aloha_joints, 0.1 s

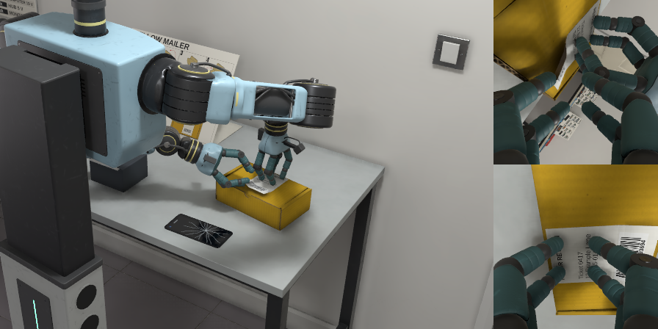R joints 77 36 -103 85 -100 67 57, 499 -171 82, 1 1 -100, -100 8 -1, 25, tips 19 -20 131, 19 21 131, -19 21 132, -19 -20 131. L joints 3 9 -48 98 -157 27 11, 418 -139 111, 51 -77 -39, 57 -4 82, 25, tips 19 14 130, 19 -28 131, -19 -14 131, -19 15 131. Torso joints 791. Base. Camera -812 -961 986, 72 48 -50, 58 -82 5
[0.049, 0.156, -0.845, 1.712, -2.740, 0.468, 0.186, 0.22, 0.019, 0.014, 0.130, 0.019, -0.028, 0.131, -0.019, -0.014, 0.131, -0.019, 0.015, 0.131, 1.343, 0.628, -1.805, 1.476, -1.740, 1.178, 0.986, 0.22, 0.019, -0.020, 0.131, 0.019, 0.021, 0.131, -0.019, 0.021, 0.132, -0.019, -0.020, 0.131, 0.791, 0.000, 0.000, 0.000]

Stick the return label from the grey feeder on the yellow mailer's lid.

[0.051, 0.157, -0.845, 1.712, -2.737, 0.472, 0.186, 0.25, 0.019, 0.015, 0.131, 0.019, -0.029, 0.130, -0.019, -0.014, 0.130, -0.019, 0.015, 0.131, 1.331, 0.614, -1.808, 1.449, -1.732, 1.175, 0.970, 0.25, 0.019, -0.024, 0.133, 0.019, 0.021, 0.131, -0.019, 0.020, 0.132, -0.019, -0.023, 0.133, 0.791, 0.000, 0.000, 0.000]
